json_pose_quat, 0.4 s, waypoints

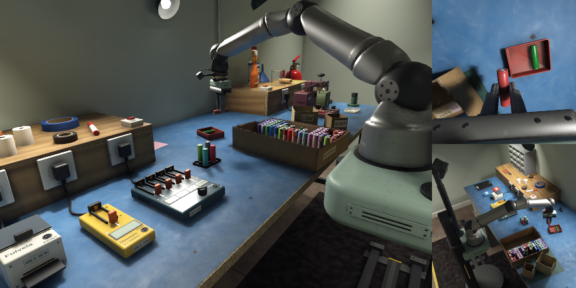R 688 -176 895, 0 0 -100, 89 -45 -1, 17. Base. Camera -15 732 1134, 60 -73 -33, -78 -62 -3
{"arm": {"position": [0.688, -0.176, 0.895], "rotation": [0.003, -0.851, -0.525, 0.001], "gripper": 0.017}, "base": [0.000, 0.000, 0.000]}

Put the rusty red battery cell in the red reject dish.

{"arm": {"position": [0.741, -0.178, 0.845], "rotation": [0.002, -0.814, -0.580, 0.000], "gripper": 0.000}, "base": [0.000, 0.001, 0.000]}
